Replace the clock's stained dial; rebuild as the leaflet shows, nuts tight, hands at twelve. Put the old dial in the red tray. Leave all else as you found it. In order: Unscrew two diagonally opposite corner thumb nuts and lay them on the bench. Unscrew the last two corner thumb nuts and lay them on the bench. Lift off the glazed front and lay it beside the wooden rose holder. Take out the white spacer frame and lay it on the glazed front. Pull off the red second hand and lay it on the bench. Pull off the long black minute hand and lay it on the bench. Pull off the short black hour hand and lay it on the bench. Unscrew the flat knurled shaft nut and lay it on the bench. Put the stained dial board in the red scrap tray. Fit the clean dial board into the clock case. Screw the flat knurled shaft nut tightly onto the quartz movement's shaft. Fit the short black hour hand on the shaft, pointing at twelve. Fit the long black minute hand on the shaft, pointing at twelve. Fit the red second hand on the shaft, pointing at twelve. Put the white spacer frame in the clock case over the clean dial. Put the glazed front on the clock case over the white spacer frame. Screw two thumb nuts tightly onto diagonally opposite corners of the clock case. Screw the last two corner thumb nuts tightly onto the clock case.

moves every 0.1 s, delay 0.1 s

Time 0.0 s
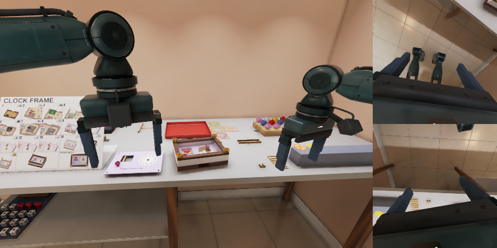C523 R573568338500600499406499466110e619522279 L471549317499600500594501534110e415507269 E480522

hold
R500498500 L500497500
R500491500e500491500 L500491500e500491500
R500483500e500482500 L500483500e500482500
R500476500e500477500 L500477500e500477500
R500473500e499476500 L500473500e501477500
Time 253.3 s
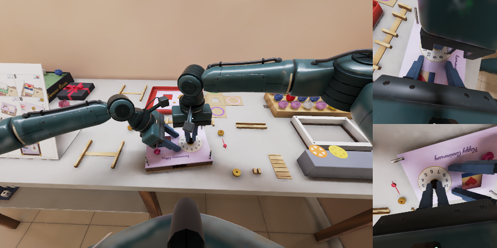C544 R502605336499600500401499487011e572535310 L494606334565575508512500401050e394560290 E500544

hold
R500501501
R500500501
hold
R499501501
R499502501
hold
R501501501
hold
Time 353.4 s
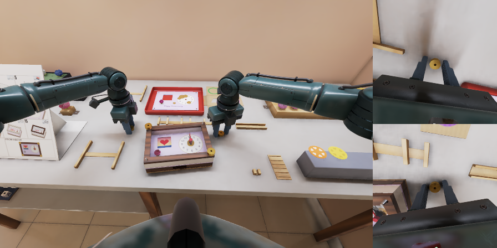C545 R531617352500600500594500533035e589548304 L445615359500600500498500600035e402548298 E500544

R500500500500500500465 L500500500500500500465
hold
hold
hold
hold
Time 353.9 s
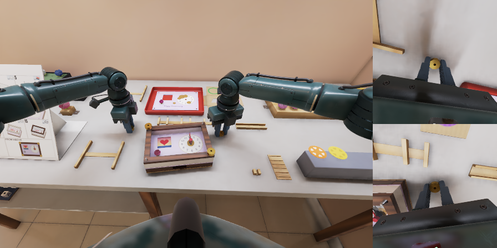C545 R532617352500600500594500533022e589548304 L445615359500600500498500600022e402548298 E500544

hold
R500486500 L500486500
R500470500 L500471500
R500456500 L500457500
R497452499500498500500e501490500 L501453498e497477498
R480462497500490500500 L508461485500502500500
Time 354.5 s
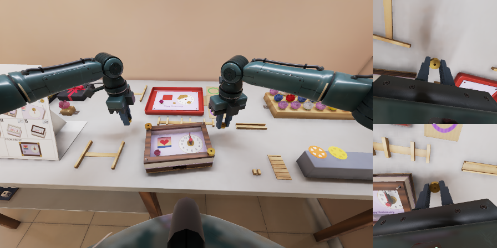C545 R531603352500600500594500534022e590543304 L445602359500600500498500600022e401543298 E500544

R465478494499483499500e475480510 L516475469500505500500e494491497
R460492494500481499500e472482510 L521488459500506500500e486494490
R467500495500484500500e477494507 L523495454500507500500e489494492
R482503497500490501500 L526499451500507500500e491496493
R494501500 L526501450500507500500e494499495
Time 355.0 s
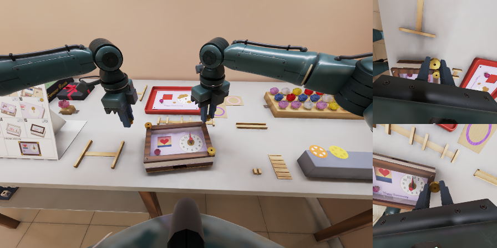C545 R515594349500600500581500559022e578537308 L456592337499600501509500600022e395536293 E500544

R499500500 L525500451500507499500e497498497
L524501453499507499500
L521502461499506500500
L516504470499504500500
L509503484
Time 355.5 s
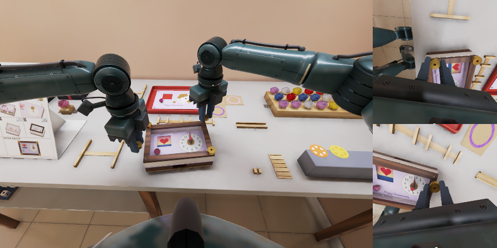C545 R515594349500600500581500559022e578536308 L467592315499600500520500598022e395535293 E500544

L503501495
hold
hold
hold
R497504504 L505505499
R495508508 L509509499500501500500
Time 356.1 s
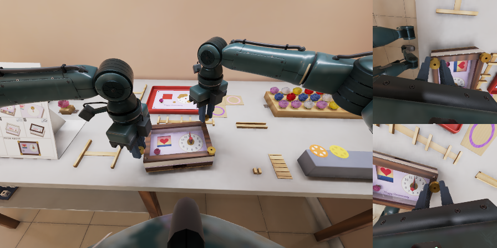C545 R515594350500600500581500559022e578536308 L468592314500600500520500598022e395535293 E500544

R496510507 L508509499
R498508504 L505507500
R499506501 L502506500
R499505500 L500505500
R500503500 L500503500
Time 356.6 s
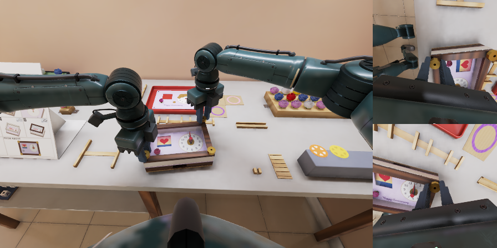C545 R513598352500600500581500559022e575539309 L471597313500600500521500598022e398537295 E500544

R500501500
hold
hold
R500501500 L500502500
R500502500500504500500 L500503500500503500500
R500502500500523500500 L500503500500523500500
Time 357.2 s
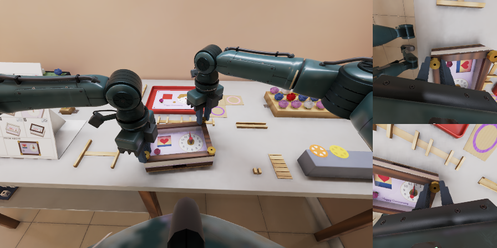C544 R513599352500600500582500557022e575539309 L471597313500600500523500597022e398537296 E500544

R500502500500543500500e498498501 L500503500500544500500
R500502500500554500500 L501502500500554499500
R500502500500556500500 L501500500500555499500
R500502500500556500500e499500500 L500500500500555500500e500502500
R500502500500556500500 L500500500501556500500
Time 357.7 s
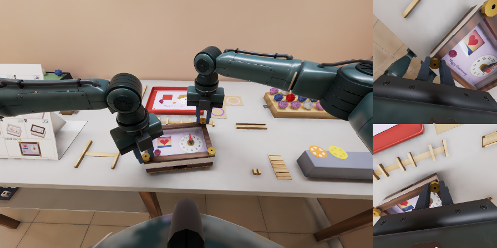C545 R513600352500600500595500469022e575540309 L471599313500600500591500541022e398539295 E500544

R500502500500556500500 L500500500500556500500e501497500
R499502500501556500500e501499499 L500500500500556501500
R499502500501556501500 L500500500500556501500
R500502500500556501500 L500499500500556500500
R500502501500556501500e500499500 L499499500500555500500
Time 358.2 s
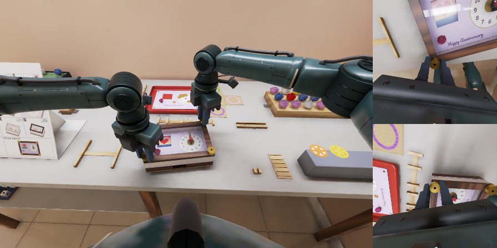C545 R513599352500600500522500403022e575539309 L471598313500600500582500442022e398538296 E500544

R500502501501556500500 L499499500500555500500
R500502501501556500500 L499499500501556500500
R500502501501556501500e501499500 L500499500501556500500e501498500
R500502501501556501500 L500499500501556501500
R500502501501556500500 L500499500501556501500
